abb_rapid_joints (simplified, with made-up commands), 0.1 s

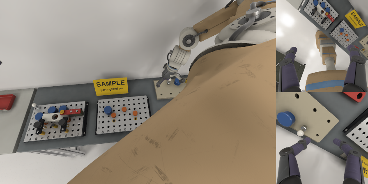R joints 52 84 -100 116 -38 -27 28, 223 -465 108, 15 -2 -99, 15 99 0, 58, tips 0 -37 146, 0 37 147. L joints 147 -9 -136 74 -49 68 -94, 402 76 527, 0 0 -100, 0 -100 0, 126, tips 0 75 146, 0 -74 147. Torso joints 670. Base. Head -49 60. Camera 58 -54 722, 33 -37 -87, -75 -66 0
T_ROB_R: MoveAbsJ [52.3,83.9,-100.3,116.1,-37.9,-27.3,28.3], v10, fine, tool0;
T_ROB_R: g_MoveTo 57.7;
T_ROB_R: Set_thumb [0.0,-37.5,145.9];
T_ROB_R: Set_index [0.0,36.9,146.5];
T_ROB_L: MoveAbsJ [147.3,-9.3,-135.9,74.4,-49.0,68.4,-94.4], v10, fine, tool0;
T_ROB_L: g_MoveTo 126.1;
T_ROB_L: Set_thumb [0.0,74.6,146.0];
T_ROB_L: Set_index [0.0,-74.0,146.6];
Set_torso [669.5];
Set_base [0.0,0.0,0.0];
Set_head [-48.8,60.1];

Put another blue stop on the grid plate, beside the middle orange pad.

T_ROB_R: MoveAbsJ [48.8,91.8,-101.5,110.0,-29.9,-17.9,19.1], v400, fine, tool0;
T_ROB_R: g_MoveTo 58.0;
T_ROB_R: Set_thumb [0.0,-37.6,145.9];
T_ROB_R: Set_index [0.0,37.0,146.6];
T_ROB_L: MoveAbsJ [147.3,-9.4,-135.9,74.3,-49.0,68.4,-94.5], v10, fine, tool0;
